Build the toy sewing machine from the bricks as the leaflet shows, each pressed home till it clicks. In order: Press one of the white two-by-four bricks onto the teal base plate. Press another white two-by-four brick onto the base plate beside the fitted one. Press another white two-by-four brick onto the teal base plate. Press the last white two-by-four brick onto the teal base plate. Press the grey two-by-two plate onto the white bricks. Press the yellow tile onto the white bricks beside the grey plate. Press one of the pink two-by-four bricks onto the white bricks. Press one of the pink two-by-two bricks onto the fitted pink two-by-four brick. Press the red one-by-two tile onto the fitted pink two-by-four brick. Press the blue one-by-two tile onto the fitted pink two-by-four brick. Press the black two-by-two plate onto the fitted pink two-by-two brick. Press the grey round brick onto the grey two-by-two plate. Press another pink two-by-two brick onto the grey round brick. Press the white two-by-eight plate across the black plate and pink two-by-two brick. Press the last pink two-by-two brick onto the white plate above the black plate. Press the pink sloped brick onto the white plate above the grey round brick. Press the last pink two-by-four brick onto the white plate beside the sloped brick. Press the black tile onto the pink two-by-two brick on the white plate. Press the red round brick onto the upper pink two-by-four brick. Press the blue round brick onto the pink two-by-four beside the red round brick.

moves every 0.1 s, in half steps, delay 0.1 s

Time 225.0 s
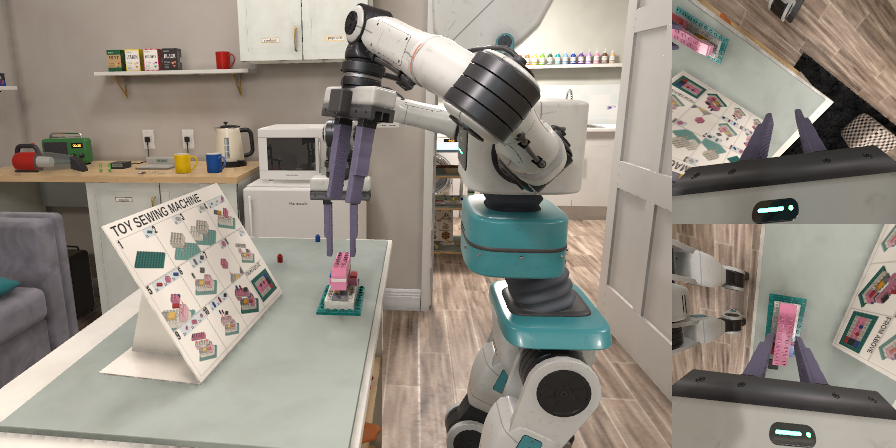C513 R500586545499600499401500512024e524505615 L500539466483598489556500417041e541498410

hold
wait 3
R499502498
R499504498
R500508500
R499510503
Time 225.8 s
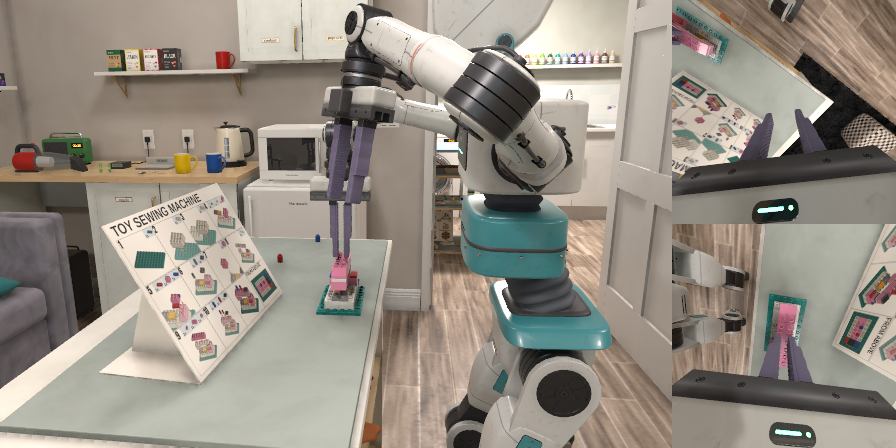C513 R500586544499600499401500512013e524506615 L500539466483598489556500417041e541498410

R500510500
R500510500
R500510500
R500514500
R500518500
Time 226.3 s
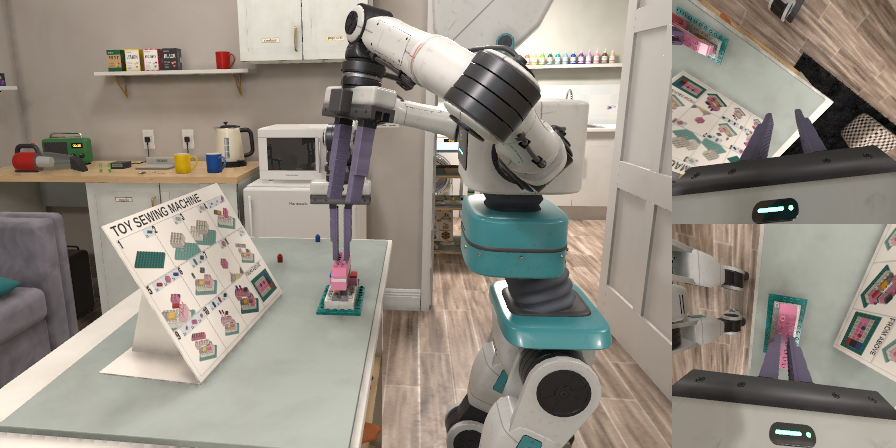C513 R500588544499600499401499512013e524506615 L500538466483598489556501417041e541498410

R500522500
R500526500
R500528500
R500526500
R500514500e501500502
R500504500e503492501
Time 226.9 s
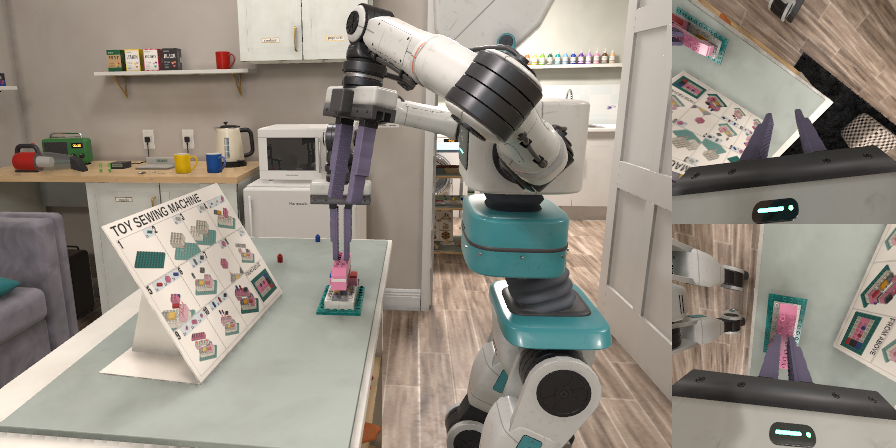C513 R500588544499600500401500512013e524506614 L500539466483598489556501417041e541498410

R500500500e501498504
Re501500504
hold
hold
R501478502500500500536
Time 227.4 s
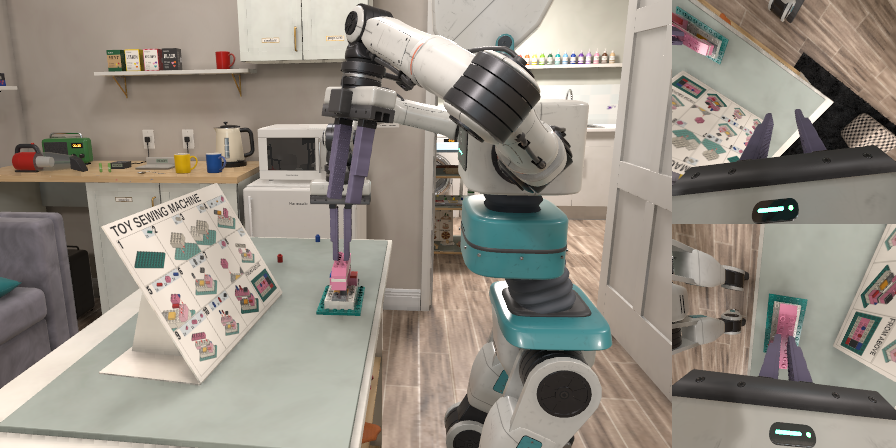C513 R500588544499600499401500512013e524505615 L500539466483598489556500417041e541498410

R501456508
R507446532
R513456557
R518492576500502500500
R520532584
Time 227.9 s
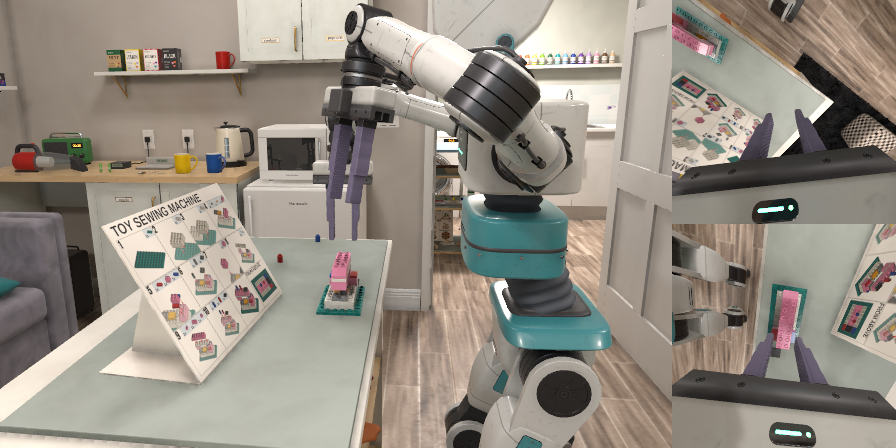C513 R503579558499600499401499513049e530501626 L500539466483598489556501417041e541498410

R522560581
R518570570
R512574555e520528540
R510570541e514526527
R507558525502500499500
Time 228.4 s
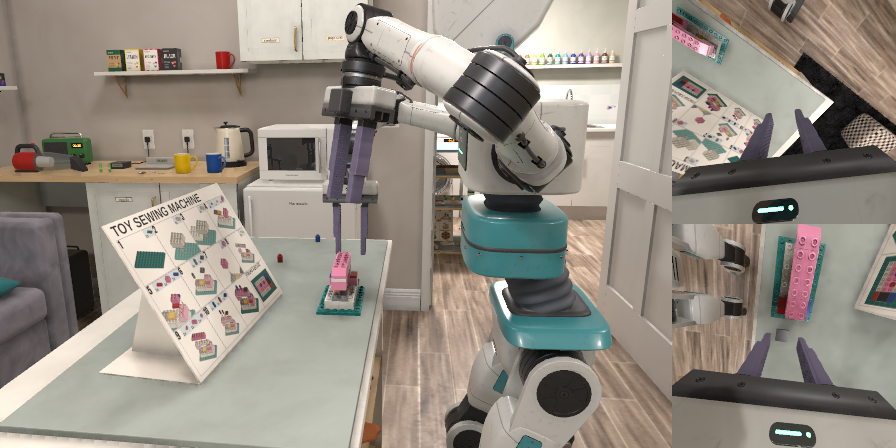C513 R507596573499600499401499513049e537509640 L500539466483598489556501417041e541498410

R505546513
R500530506
R499518503
hold
hold
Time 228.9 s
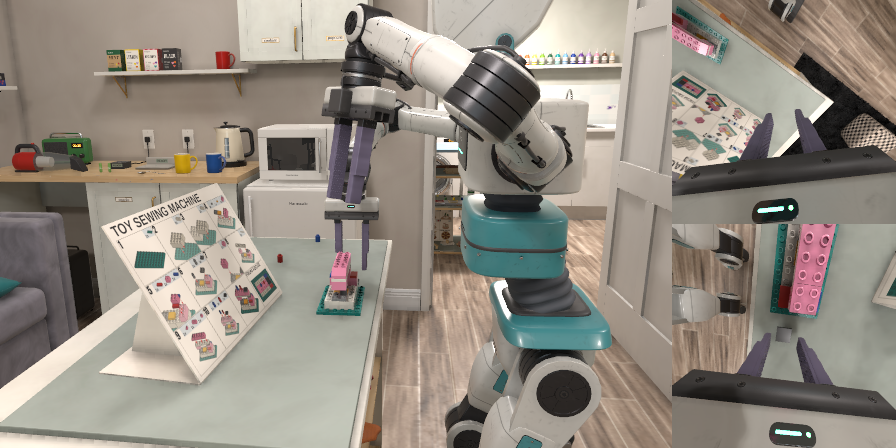C513 R507604575500600500401500513049e536513640 L500539466483598489556500417041e541498410

hold
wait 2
R502522499
R502540499499502498500
R502540499
R500528500500500500500
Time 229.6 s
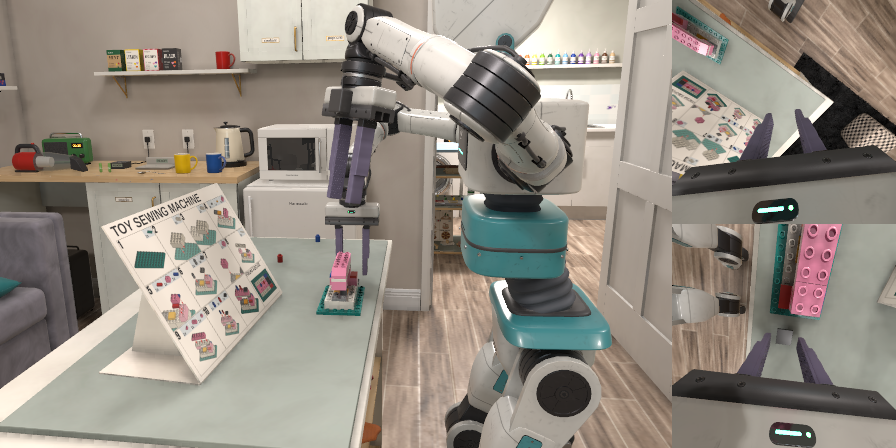C513 R508609575501600500401501514049e535517640 L500539466483598489556500417041e541498410

R500516500
R500508500
hold
hold
R500500500500500500460
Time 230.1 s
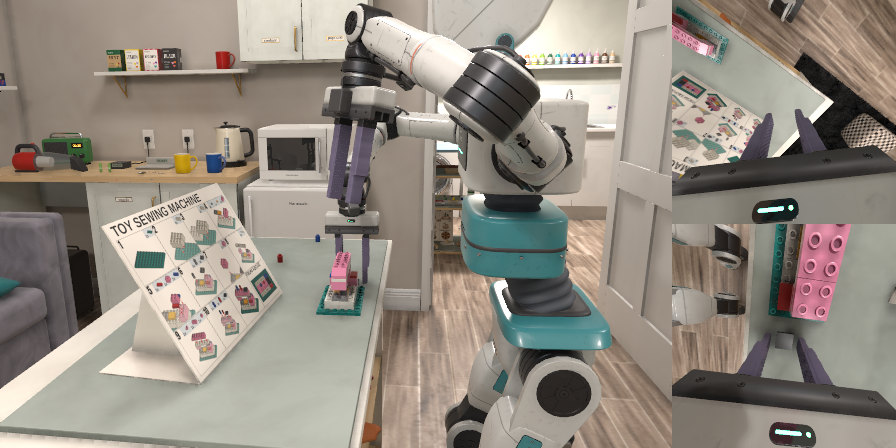C513 R508612575500600500401500513049e535518639 L500539466483598489556500417041e541498410

R500500500500500500460
R500500500500500500460
R500500500500500500461
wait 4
R499478498
R499452496
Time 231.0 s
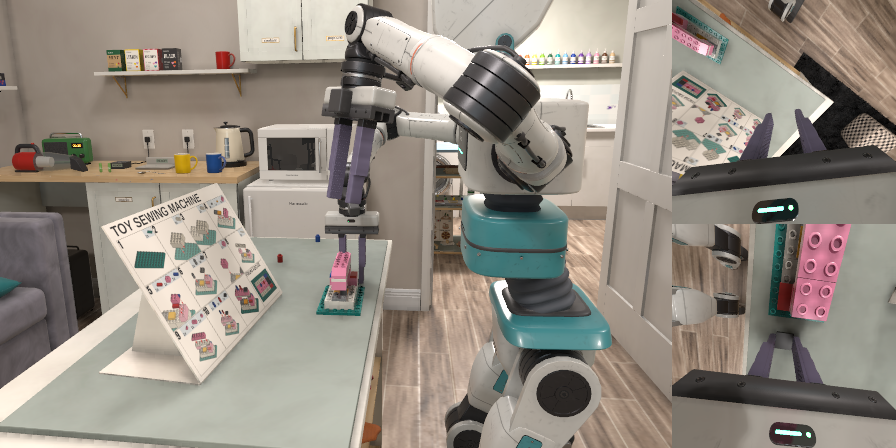C513 R508612575500600500401500513031e535517639 L500539466483598489556500417041e541498410

R495428487
R492416475e497452486
R486412460500498500500
R482416449
R482430443
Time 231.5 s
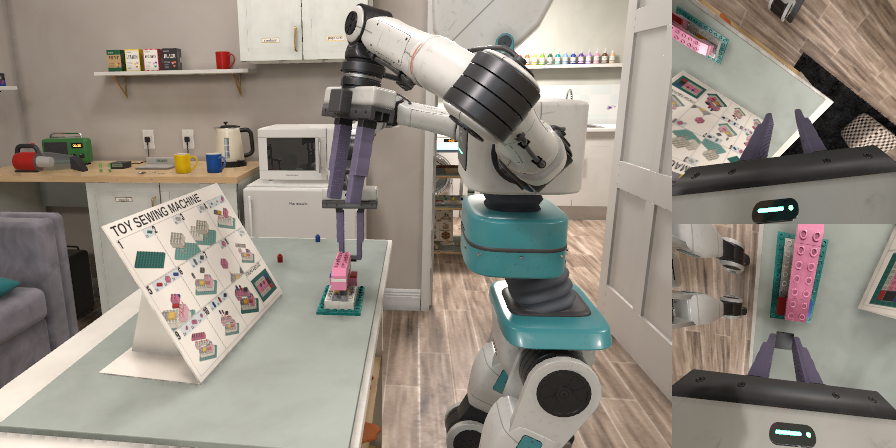C513 R505589566500600500401500513031e533506634 L500539466483598489556500417041e541498410

R482450443
R485484456500498500500
R491510474
R494520489
R497516497
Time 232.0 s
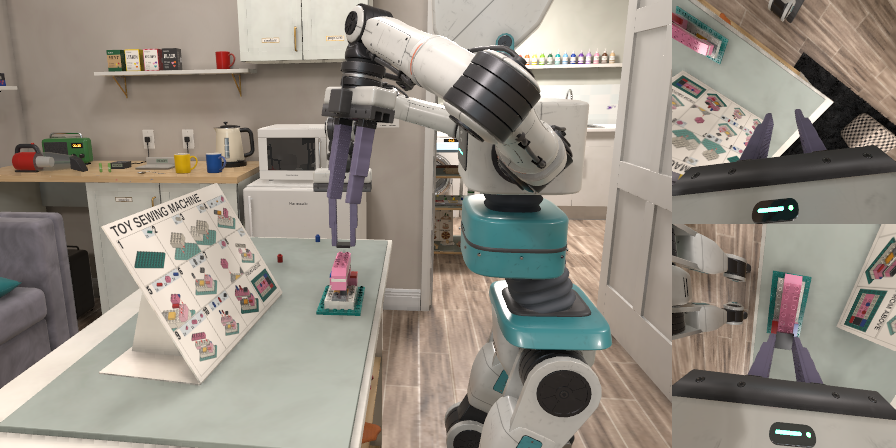C513 R502584556500600500401500512031e529505625 L500539466483598489556500417041e541498410

R500508500
hold
hold
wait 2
R500502500
R500506500
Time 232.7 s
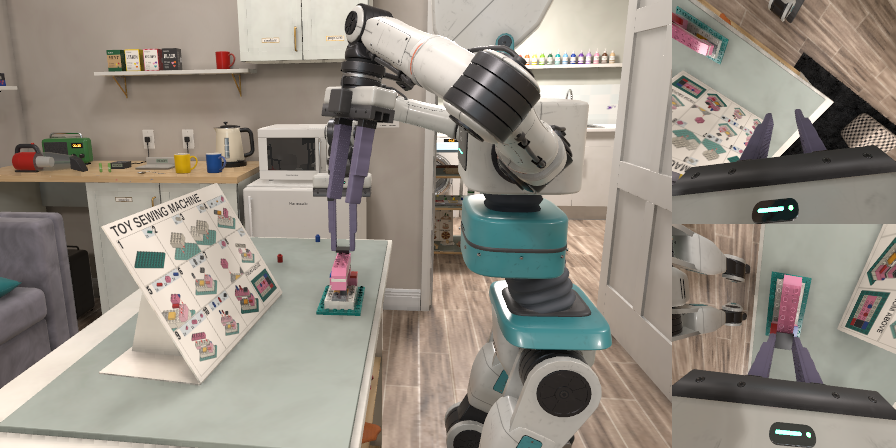C513 R501586556500600500401500512031e529505625 L500539466483598489556500417041e541498410

R502508499
R502506499
R500508500
R500512500
R500514500
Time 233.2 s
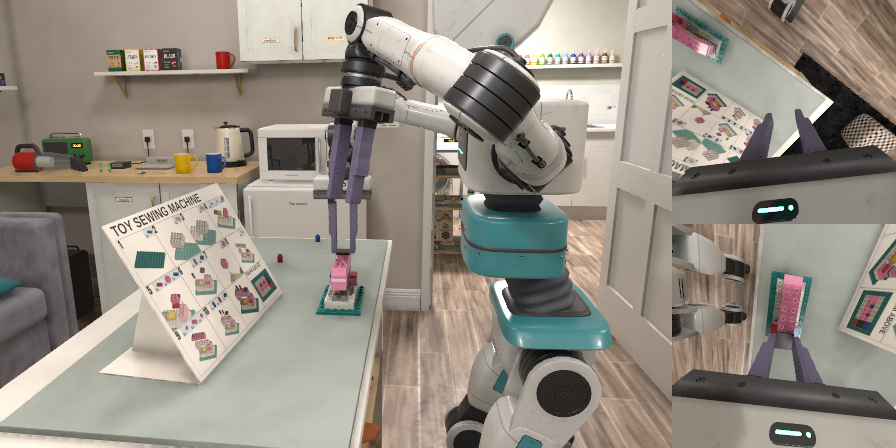C513 R502588556500600500401500512031e528506625 L500539466483598489556500417041e541498410

R500518500
R500518500
R500512500
R500508500
R500502500
hold
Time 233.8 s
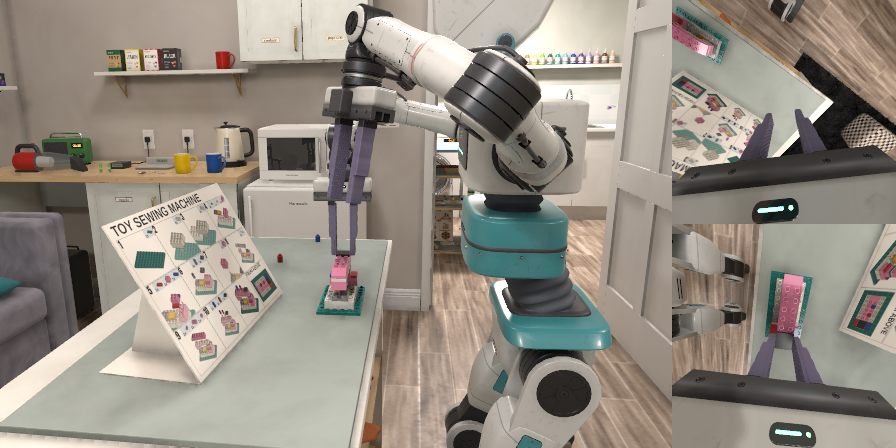C513 R502588556500600500401500512031e528506625 L500539466483598489556500417041e541498410

hold
hold
R500502500500500500510
hold
hold
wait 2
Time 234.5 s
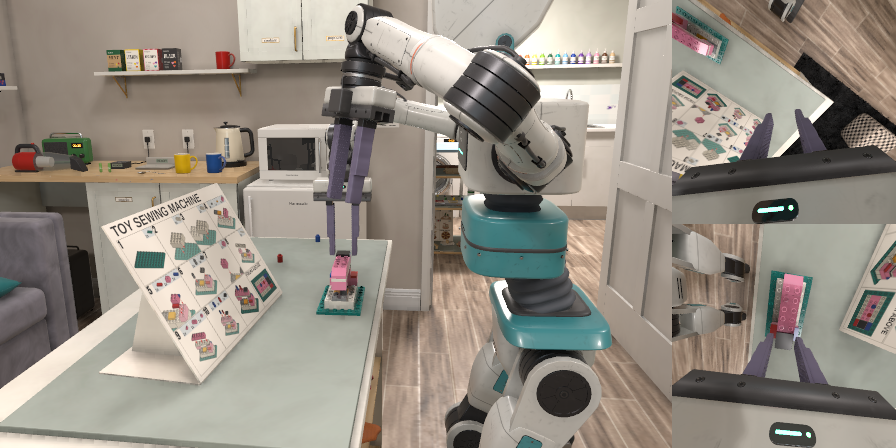C513 R502589556500600500401500512041e528507625 L500539466483598489556500417041e541498410

hold
R499488503500500500491
R494468508
R479466531
R458486561
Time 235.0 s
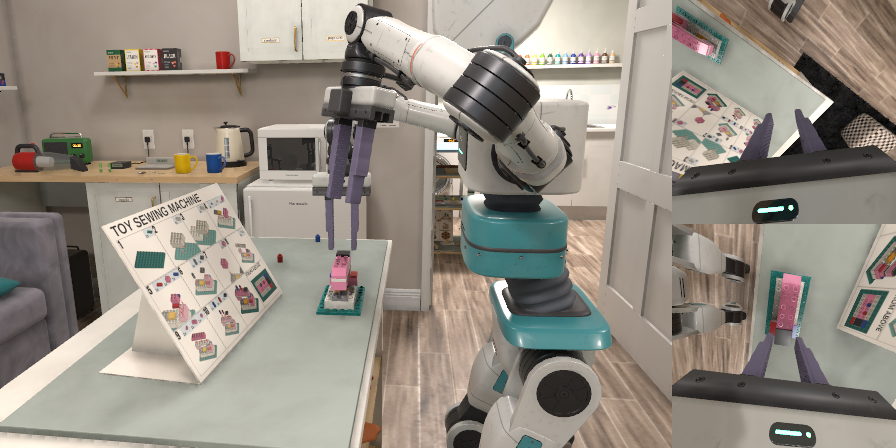C513 R498583561500600500401500512038e530505627 L500539466483598489556501417041e541498410

R444508583e520510540
R440520590e519514538
R439526588e518518534
R439530588
R439532588
